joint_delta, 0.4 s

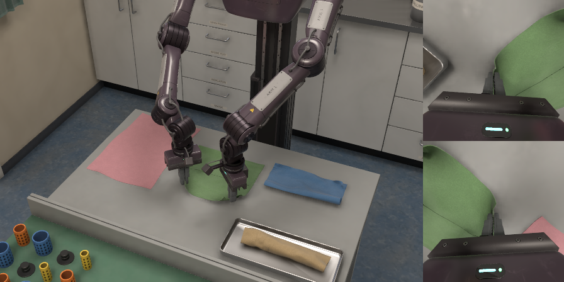R joints 35 5 -39 43 -51 -58 33, 528 -83 853, 2 0 -100, 71 -71 2, 2. L joints 56 6 -89 36 -59 -17 69, 537 92 854, 2 0 -100, -71 -70 -2, 2. Torso joints 944. Base. Camera 1696 567 2069, -71 -33 -62, -42 91 -1

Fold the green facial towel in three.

R490514493541475491499499 L506536496573494485497499 B500500500
